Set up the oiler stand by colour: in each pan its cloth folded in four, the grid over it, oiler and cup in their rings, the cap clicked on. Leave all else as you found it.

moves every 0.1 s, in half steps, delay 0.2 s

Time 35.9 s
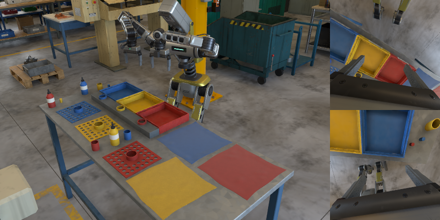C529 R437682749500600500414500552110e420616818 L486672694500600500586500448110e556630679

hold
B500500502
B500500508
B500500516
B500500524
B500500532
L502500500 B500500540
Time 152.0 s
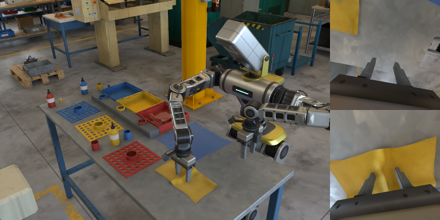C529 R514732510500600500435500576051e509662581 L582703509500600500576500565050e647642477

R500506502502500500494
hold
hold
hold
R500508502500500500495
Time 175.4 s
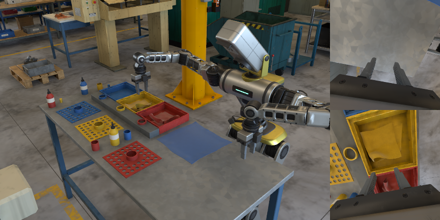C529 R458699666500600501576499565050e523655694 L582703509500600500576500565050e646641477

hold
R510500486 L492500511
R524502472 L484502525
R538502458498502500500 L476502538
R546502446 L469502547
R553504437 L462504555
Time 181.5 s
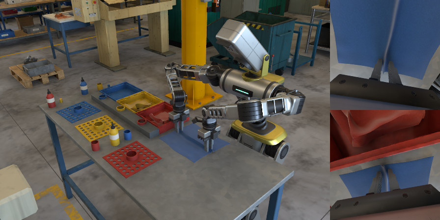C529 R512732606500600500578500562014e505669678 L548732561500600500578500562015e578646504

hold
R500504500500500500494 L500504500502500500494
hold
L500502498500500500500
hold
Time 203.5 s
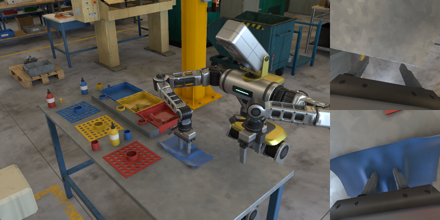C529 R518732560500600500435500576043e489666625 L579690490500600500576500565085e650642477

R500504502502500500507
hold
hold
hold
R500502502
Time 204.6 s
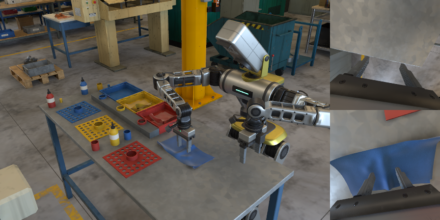C529 R516727558500600500435500576060e489663625 L579690490500600500576500565085e650642477

R477492481
R484496486
R493498493
hold
hold
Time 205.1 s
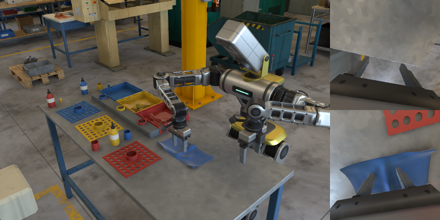C529 R511724554500600500435500576060e490662622 L579690490500600500576500565085e650642477

hold
R489502496
R478506489
R478516489
R482524491
R489526496
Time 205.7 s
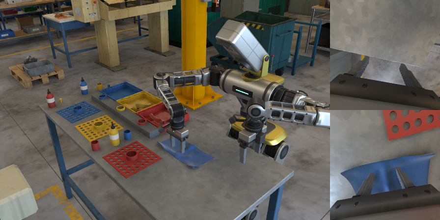C529 R508726552500600500435500576060e490663622 L579690490500600500576500565085e650642477

R498524498
R500516500
R500510500
R500508500
R500508500
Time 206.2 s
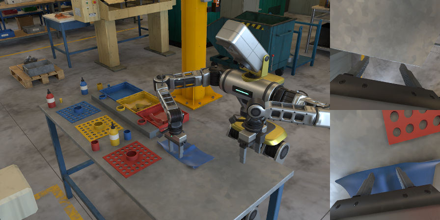C529 R506731552500600500435500576060e490666621 L579690490500600500576500565085e650642477

R500506500
R500506500
hold
hold
R500504500500500500493
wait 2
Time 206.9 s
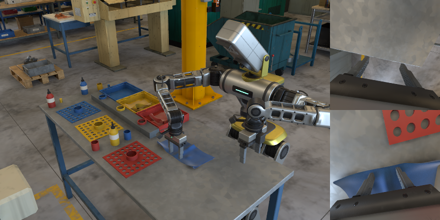C529 R506732552500600500435500576060e490666621 L579690490500600500576500565085e650642477

hold
R500504500500500500496
hold
hold
hold
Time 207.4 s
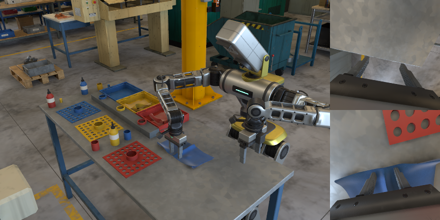C529 R507732552500600500435500576049e490666621 L579690490500600500576500565085e650642477

R500504502500500500494
hold
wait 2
R500504500502500500495
hold
hold
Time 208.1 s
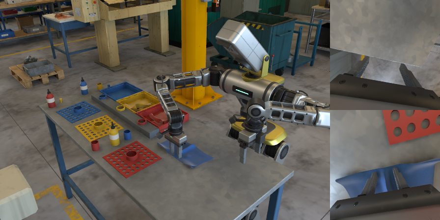C529 R506732552500600500435500576039e490666621 L579690490500600500576500565085e650642477

hold
R500504502500500500495
hold
hold
hold
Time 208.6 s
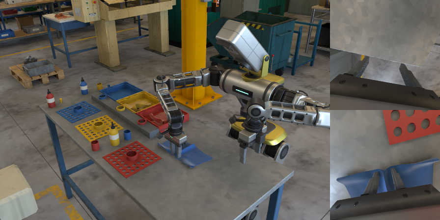C529 R507732552500600500435500576034e490666621 L579690490500600500576500565085e650642477

R500504500500500500494
hold
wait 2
R500504502500500500496
hold
hold
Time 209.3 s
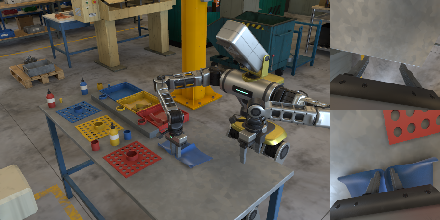C529 R507732552500600500435500576025e490666621 L579690490500600500576500565085e650642477

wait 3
R500494502
R500482502502500500514
R507476507
R516478514500500500522
R523486519
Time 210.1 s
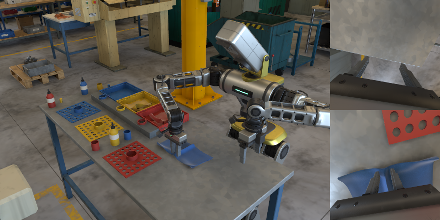C529 R507729552500600500435500576039e490665622 L579690490500600500576500565085e650642477

R525494520e498488512
R525500520
R525502518
R519508515
R512514510
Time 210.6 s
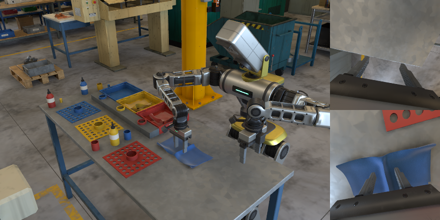C529 R514727558500600500435500576052e489663625 L579690490500600500576500565085e650642477

R505514505
R502512502
R502510500
R500508498
R500508500
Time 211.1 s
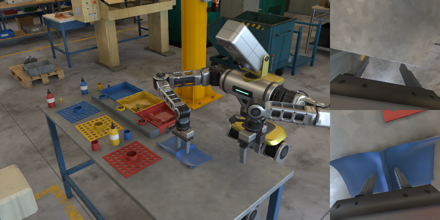C529 R516731559500600500435500576052e489664625 L579690490500600500576500565085e650642477

R500508500
R500508500
R500506500
hold
R500504500500500500494
